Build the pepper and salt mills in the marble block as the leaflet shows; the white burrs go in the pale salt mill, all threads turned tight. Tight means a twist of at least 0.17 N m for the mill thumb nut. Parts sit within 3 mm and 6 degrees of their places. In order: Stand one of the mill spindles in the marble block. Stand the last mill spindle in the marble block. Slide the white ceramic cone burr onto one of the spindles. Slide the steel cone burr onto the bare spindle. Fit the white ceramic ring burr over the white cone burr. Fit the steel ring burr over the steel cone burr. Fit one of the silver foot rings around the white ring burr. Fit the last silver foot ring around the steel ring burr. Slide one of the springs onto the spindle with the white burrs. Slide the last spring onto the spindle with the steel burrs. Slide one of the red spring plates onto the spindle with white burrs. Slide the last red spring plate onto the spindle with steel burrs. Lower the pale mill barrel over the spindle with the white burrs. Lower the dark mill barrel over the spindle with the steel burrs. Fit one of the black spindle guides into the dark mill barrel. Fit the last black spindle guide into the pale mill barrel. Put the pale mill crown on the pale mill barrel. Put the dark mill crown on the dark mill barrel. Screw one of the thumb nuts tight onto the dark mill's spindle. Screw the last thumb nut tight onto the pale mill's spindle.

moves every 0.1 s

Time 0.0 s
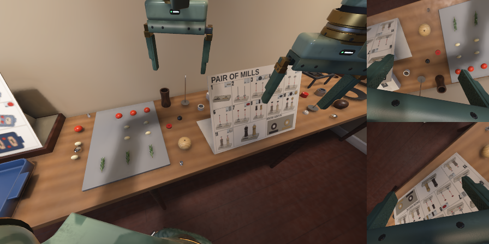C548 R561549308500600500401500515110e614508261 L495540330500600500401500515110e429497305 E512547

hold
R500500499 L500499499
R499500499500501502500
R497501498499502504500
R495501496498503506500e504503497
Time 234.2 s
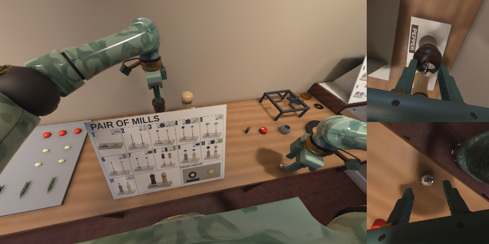C551 R602626299500600500450500413050e637538245 L471589353500600500465500594037e426538297 E491551

L500499500500448500500
L500499499500448500500
L500500499500447499500
L500500499500447499500
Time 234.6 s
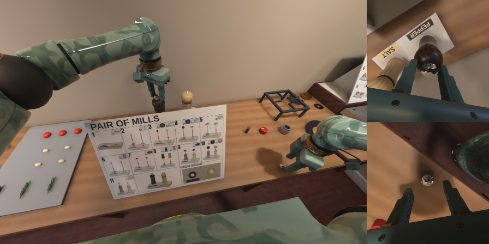C551 R602626299500600500450500413050e637538245 L471589353500600500408500540037e426534297 E491551

L499499500500447500500
L500499500500447500500
L500499499500448499500
L500499499500448499500
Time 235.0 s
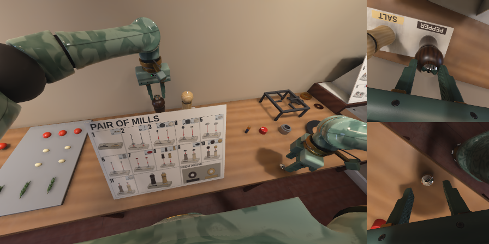C551 R602626299500600500450500413050e637538245 L471589353500600500408500462037e426529296 E491551

L499500500500447500500
L500499500500451500500
L500499500500469500500
hold
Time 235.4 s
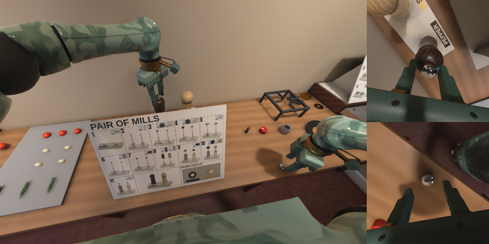C551 R602626299500600500450500413050e637538245 L471589353499600500451500413037e428525296 E491551

hold
L500500499500500499464
hold
hold
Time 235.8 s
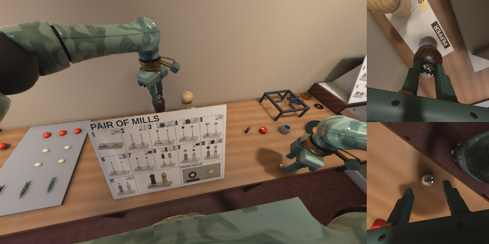C551 R602626299500600500450500413050e637538245 L471589353500600500452500412024e427525296 E491551

hold
L500499500500504500500
L500499500500523500500e500501500
L500500500500542500500
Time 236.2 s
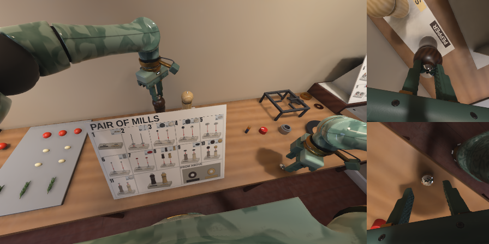C551 R602626299500600500450500413050e637538245 L471589353500600500440500420024e427525296 E491551

L500500499500551500500
L500500499500553500500
L499500500500553500500
L500500500500553500500
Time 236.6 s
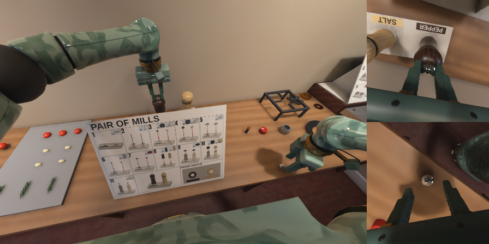C551 R602626299500600500450500413050e637538245 L471590353500600500401500486024e426531297 E491551

L500500500501553501500
L500499500501553501500
L500500500500553500500
L500500500500553500500
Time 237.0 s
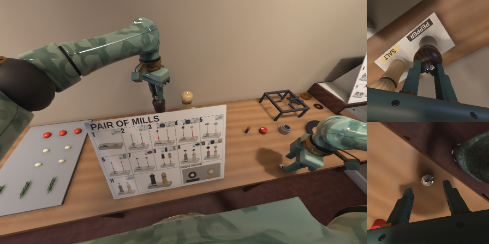C551 R602626299500600500450500413050e637538245 L471590353500600499421500562024e426536297 E491551

L500500499501553500500
L500500499501552500500
L500500500501552500500
L500500500501553501500
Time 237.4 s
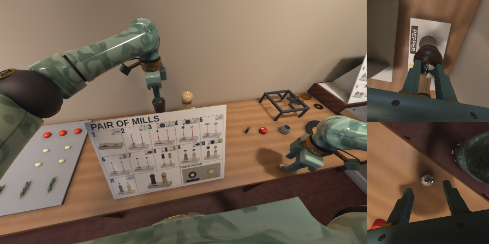C551 R602626299500600500450500413050e637538245 L471590353500600499489501599024e426541297 E491551

L500500500501553500500
L500499500501553500500
L500499500501553500500
L500499500501553500500
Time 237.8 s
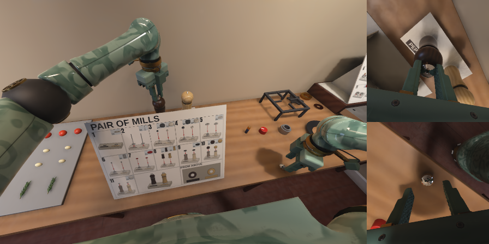C551 R602626299500600500450500413050e637538245 L471590353500600499564501577024e427546297 E491551

L500499500501553500500
L501499500501553500500
L501499500500553499500
L501500500500553499500
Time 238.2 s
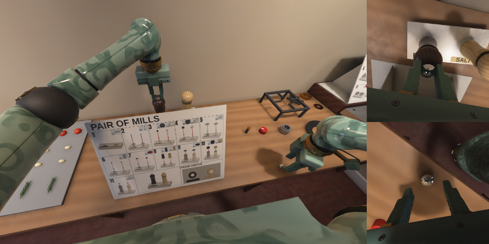C551 R602626299500600500450500413050e637538245 L471590353499600500600501507024e429550297 E491551

L500500499500553499500
L500500499500553500500
L500500500500553500500
L500500500500549500500
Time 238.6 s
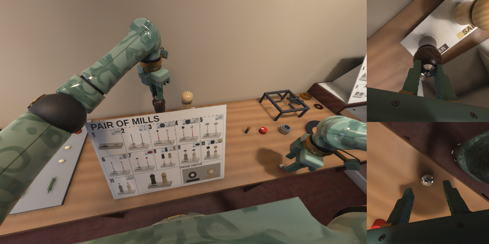C551 R602626299500600500450500413050e637538245 L471590353500600499574500433023e432554297 E491551

L500500500501530500500
L500500500501511500500
hold
hold
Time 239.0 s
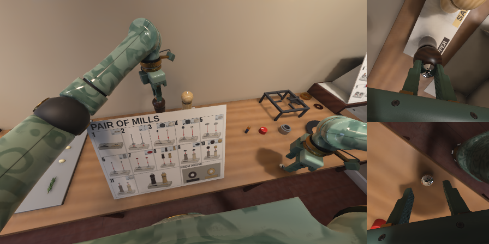C551 R602626299500600500450500413050e637538245 L471590353500600500553500415023e432556296 E491551

L500500500500500500513
hold
hold
L500499499
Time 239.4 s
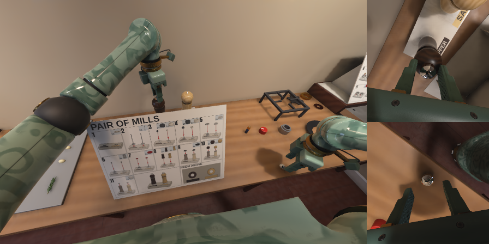C551 R602626299500600500450500413050e637538245 L471590353500600500553500415036e432556296 E491551

L500499499501496500500
L499499500500477500500
L499500500500458500500
L500499500500449500500
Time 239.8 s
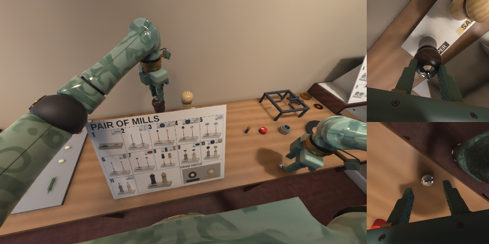C551 R602626299500600500450500413050e637538245 L471590353500600500578500437036e431554297 E491551

L500499499500447500500
L500499499500447500500
L500499499500447500500
L500499500500447499500
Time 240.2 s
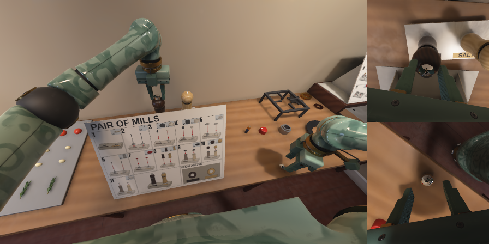C551 R602626299500600500450500413050e637538245 L471590353499600500599501513036e429549297 E491551

L499500500500447499500
L500500499500448500500
L500499499500448500500
L500499500500447500500
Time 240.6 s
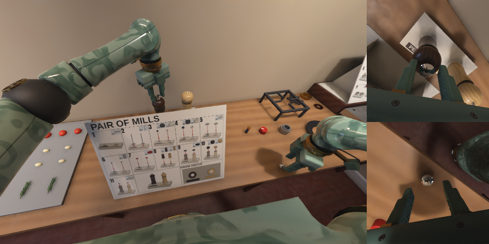C551 R602626299500600500450500413050e637538245 L471590353500600500560500580036e427545297 E491551

L500499500500447500500
L500499500500447500500
L500499499500447499500
L499499499500447499500
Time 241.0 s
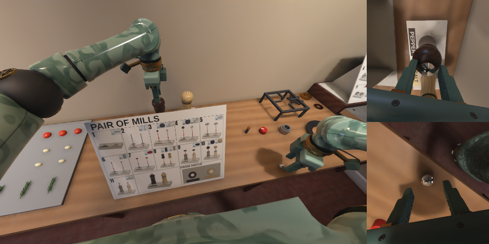C551 R602626299500600500450500413050e637538245 L471590353500600500494500600036e426540297 E491551

L500499499500448500500
L500500500499448500500
L500500500500447499500
L500500499500447500500
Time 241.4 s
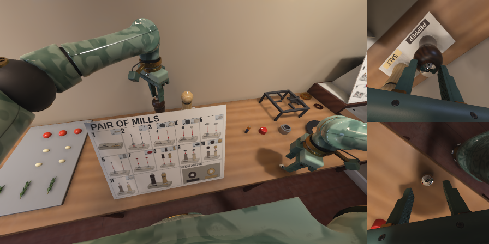C551 R602626299500600500450500413050e637538245 L471590353500600500418500557036e426535297 E491551

L499499499500447500500
L500499500500447500500
L500499500500447499500
L500499500500447499500
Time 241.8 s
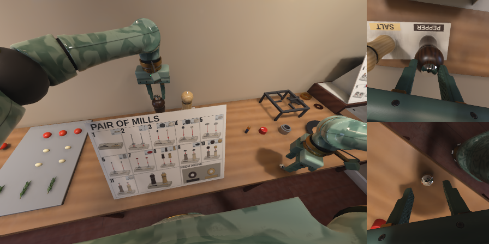C551 R602626299500600500450500413050e637538245 L471590353500600500402500481036e426530297 E491551

L499499499500448500500
L500499499500448500500
L500499499500451500500
L500500500500469500500
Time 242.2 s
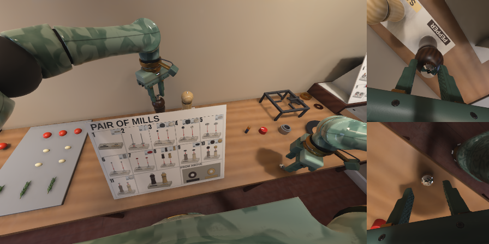C551 R602626299500600500450500413050e637538245 L471590353500600500443500418036e428526296 E491551

L500500500500489500500
hold
L500499500500500500464
hold
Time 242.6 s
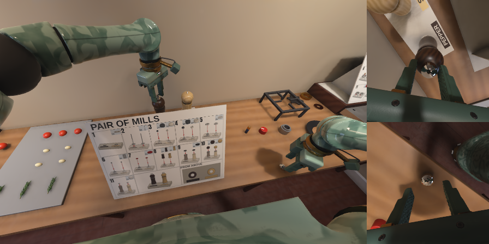C551 R602626299500600500450500413050e637538245 L471590353500600500452499412026e428525296 E491551

hold
hold
L500500499500504499500e500497500
L500500499500522499500
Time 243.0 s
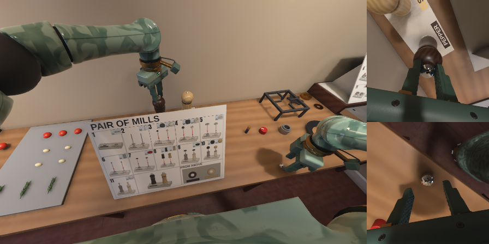C551 R602626299500600500450500413050e637538245 L471590353500600500450500413025e428525296 E491551

L500500499500540500500
L500499500500549500500
L499500500500550500500
L499500500500551500500
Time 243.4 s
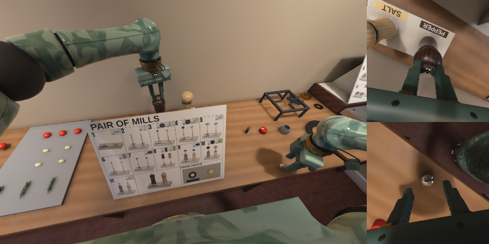C551 R602626299500600500450500413050e637538245 L471590353500600499407500464025e427529297 E491551

L500500500501551500500
L500500500501550500500
L500500499500550500500
L500500499500551500500
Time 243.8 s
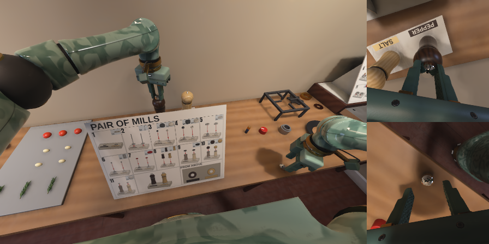C551 R602626299500600500450500413050e637538245 L471590353500600500408500538025e426535297 E491551

L500500500500551500500
L500499500500550500500
L500499500501550501500
L500499500501551500500
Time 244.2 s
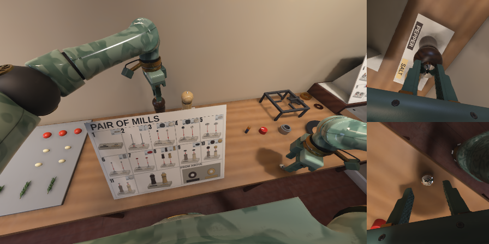C551 R602626299500600500450500413050e637538245 L471590353500600500460500592025e426540297 E491551

L500500499501551500500
L500500499501550500500
L500499500501550500500
L501499500500550500500
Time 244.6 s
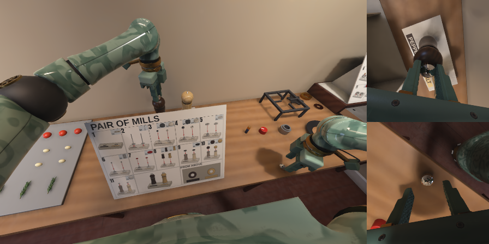C551 R602626299500600500450500413050e637538245 L471590353500600500535500594025e427544297 E491551

L501499500500551500500
L500499500501551500500
L500500499501550500500
L500500499501550500500
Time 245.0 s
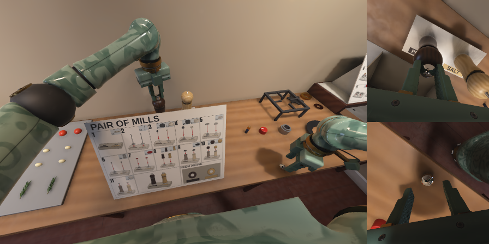C551 R602626299500600500450500413050e637538245 L471590353500600500590501544025e428548297 E491551

L500500500500551500500
L500500500500551500500
L500500499500548500500
L501500499500530499500
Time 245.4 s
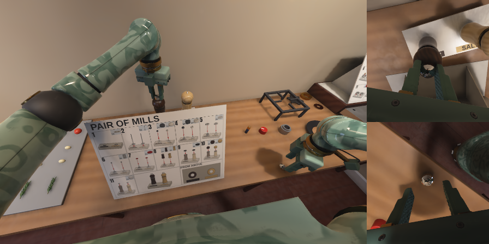C551 R602626299500600500450500413050e637538245 L471590353499600500596501471024e430552297 E491551

hold
L500500500500502500500
hold
hold
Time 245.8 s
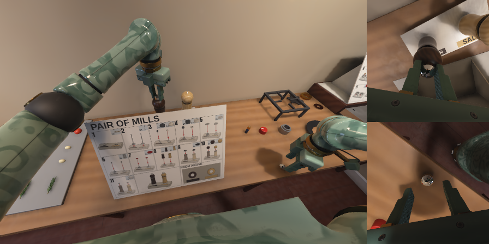C551 R602626299500600500450500413050e637538245 L471590353500600500593500463024e430553297 E491551

L500500500500518500500
L500500499500535500500
L500500499500541500500
L500500499500539500500
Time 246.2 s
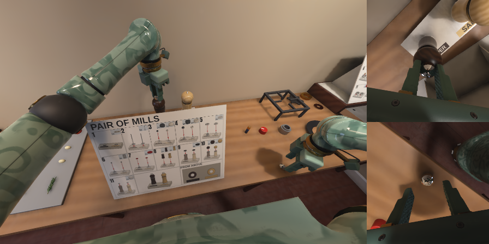C551 R602626299500600500450500413050e637538245 L471590353500600500571500429025e432555296 E491551

L500500500500525500500
hold
hold
hold
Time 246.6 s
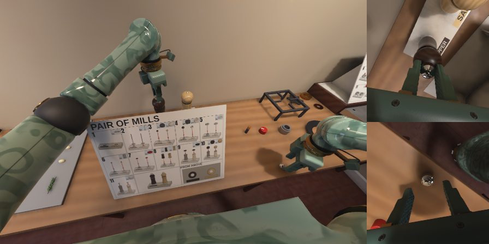C551 R602626299500600500450500413050e637538245 L471590353500600500554500416025e432556296 E491551

L500499499500500500512
hold
hold
L500500500
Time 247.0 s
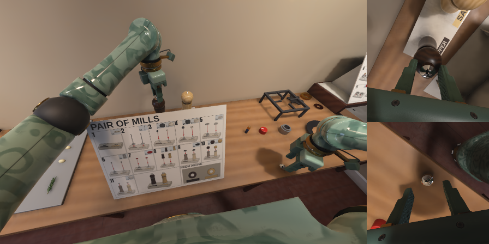C551 R602626299500600500450500413050e637538245 L471590353500600500554500416037e432556296 E491551

L500500500500489500500
L500500500500470500500
L499499500500456500500
L499499499500452500500
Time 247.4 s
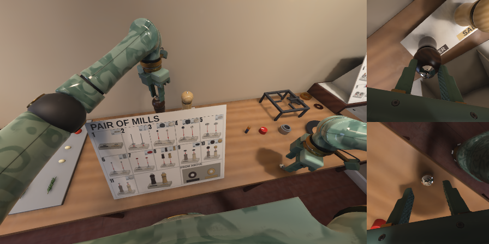C551 R602626299500600500450500413050e637538245 L471590353499600500587500450037e431553297 E491551

L500499499500452500500
L500499500500451500500
L500500500500451500500
L499500499500452500500
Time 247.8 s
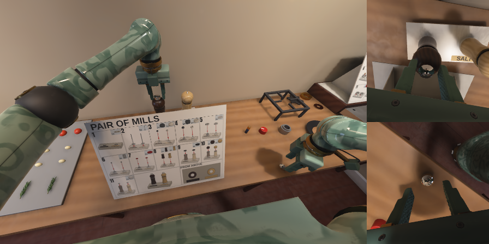C551 R602626299500600500450500413050e637538245 L471590353500600500599501513037e429549297 E491551

L499499499500452500500
L500499500500451500500
L500499500500462500500
L500499499500482500500
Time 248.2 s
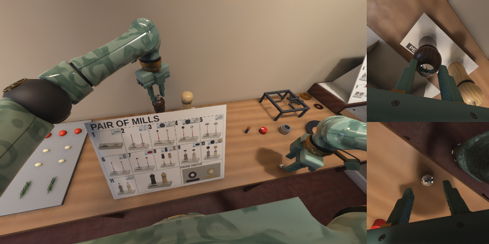C551 R602626299500600500450500413050e637538245 L471590353500600500568501574037e427545297 E491551

hold
hold
L500500500500501500464
hold
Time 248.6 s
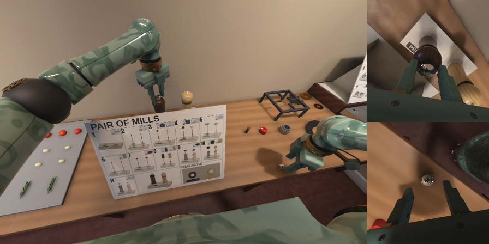C551 R602626299500600500450500413050e637538245 L471590353500600500567501574024e427545297 E491551

hold
hold
L500499499500512500500
L500499499500534500500
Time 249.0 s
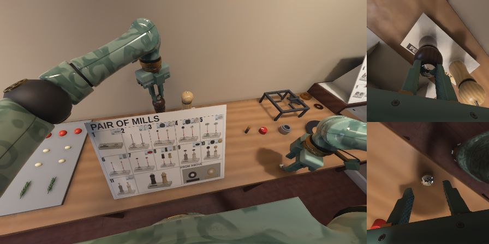C551 R602626299500600500450500413050e637538245 L471590353499600500577501564025e427546297 E491551

L500500500500549500500
L500500500501553499500
L500500500501554499500
L500500500500555500500
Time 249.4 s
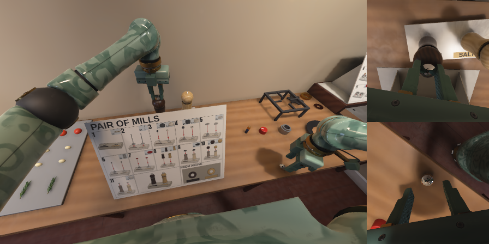C551 R602626299500600500450500413050e637538245 L471590353500600500600500490025e429550297 E491551

L501500500500543500500
L501500499500521500500
L500500499
hold
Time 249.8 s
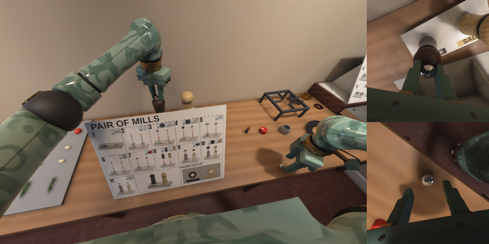C551 R602626299500600500450500413050e637538245 L471590353499600500593500462024e430552297 E491551

hold
L500500500500517500500
L500500500500534499500
L500499499501541499500
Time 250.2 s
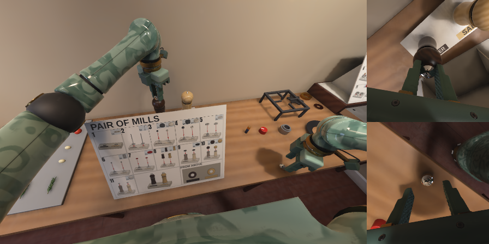C551 R602626299500600500450500413050e637538245 L471590353500600500576500435025e431553297 E491551

L500499499501539500500
L500500499500524500500
hold
L500500500500502500500
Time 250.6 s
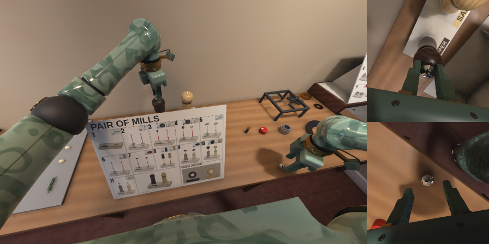C551 R602626299500600500450500413050e637538245 L471590353500600500554500416025e431555296 E491551

hold
hold
L500500500500500500517
hold
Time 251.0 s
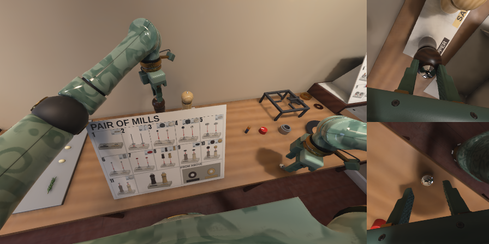C551 R602626299500600500450500413050e637538245 L471590353500600500554500416042e432555296 E491551

hold
hold
R500500500500500500489 L499498499
R500505500 L499493499
R500512500 L500486499
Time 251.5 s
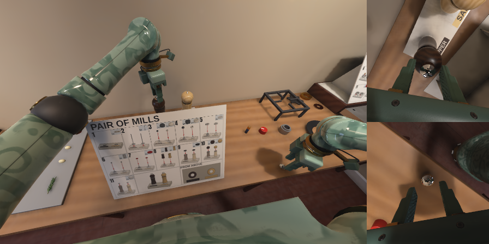C551 R602627299500600500450500413039e637538246 L471589353500600500554500416042e432554297 E491551

R500518501 L500480499
R500522501 L498477499
R499519500 L491481495
R500514500 L483488491e476489498
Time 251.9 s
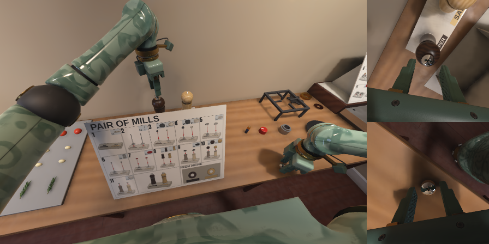C551 R602636299500600500450500413039e637540251 L470580352500600500554500416042e429548297 E491551

R500506500 L475496486
R499501499500500500461 L468503483
L464513483
L463523484
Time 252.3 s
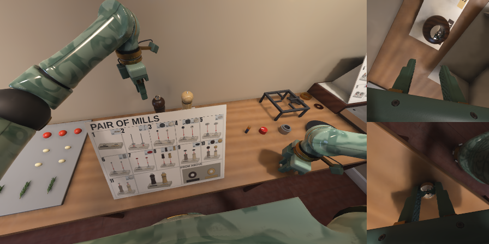C551 R602637300500600500450500413025e637540252 L457581346500600501554500416042e413550293 E491551

L463531484
L464535485
L467535487
L471532490
